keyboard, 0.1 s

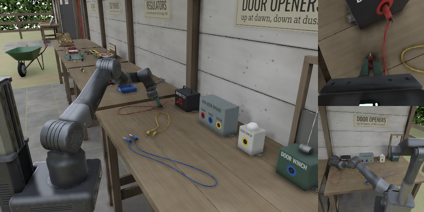R -9 614 1564, 37 93 4, 10 0 -99, 11. Base. Camera 630, -1 37 93, 100 2 0

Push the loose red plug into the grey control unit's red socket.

> d3 r11 s5 x11
